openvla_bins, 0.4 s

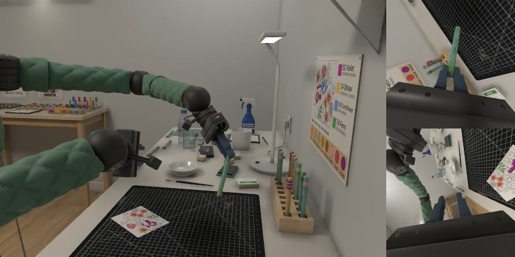R -146 72 816, 15 13 98, -6 99 -13, 28. L 109 80 911, 46 83 -31, -21 45 87, 15. Base. Camera 457, 0 -97 -22

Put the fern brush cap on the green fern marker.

128 128 128 128 128 128 66 181 123 110 202 167 85 1 128 128 128
